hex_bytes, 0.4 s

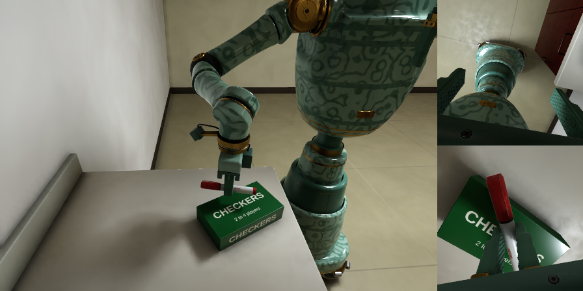R 37 411 448, -1 100 2, 15 -2 99, 15. L 468 115 519, 0 100 0, -100 0 -8, 110. Camera 500, 2 54 84, 100 -3 0

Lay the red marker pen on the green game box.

69174D90680180552BFFF8007FE8008008007FF000
